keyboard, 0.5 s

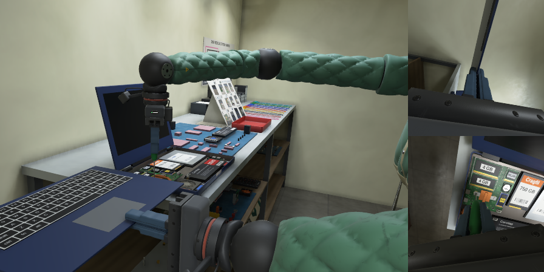R -121 234 812, 0 100 0, -11 0 99, 17. L -99 254 456, -93 0 37, 0 -100 0, 3. Base. Camera 343, 1 23 97, 100 -6 0

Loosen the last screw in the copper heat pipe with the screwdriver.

R> s1 e58 x17 L> x3
